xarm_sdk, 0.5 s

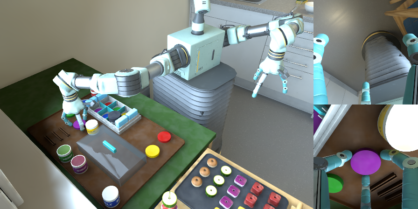R -50 -709 799, 0 0 -100, 40 -92 0, 62, tips 0 -38 147, 34 20 147, -34 20 147. L 452 -11 946, 0 0 -100, 0 -100 0, 142, tips 0 82 147, 71 -41 147, -71 -41 147. Base. Camera 800 -913 1547, -60 48 -63, 64 77 -2
right.set_servo_cartesian([-50.4, -708.6, 798.9, 179.8, 0.0, 23.5])
right.set_gripper_position(372)
right.move_thumb(0.0, -38.1, 146.7)
right.move_index(34.4, 20.1, 146.8)
right.move_middle(-34.0, 19.6, 146.8)
left.set_servo_cartesian([452.2, -11.2, 945.7, -179.9, 0.1, 0.0])
left.set_gripper_position(850)
left.move_thumb(0.0, 82.0, 146.6)
left.move_index(71.1, -41.0, 146.5)
left.move_middle(-71.1, -41.0, 146.5)
base.move(0.0, 0.0, 0.0)

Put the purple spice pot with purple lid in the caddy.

right.set_servo_cartesian([-50.6, -708.1, 796.8, 180.1, 0.0, 23.4])
right.set_gripper_position(217)
right.move_thumb(0.0, 4.5, 124.8)
right.move_index(-15.0, -9.0, 112.5)
right.move_middle(15.0, -9.2, 112.5)
left.set_servo_cartesian([452.2, -11.7, 945.8, -180.0, 0.1, 0.0])
base.move(-0.1, 0.1, 0.0)
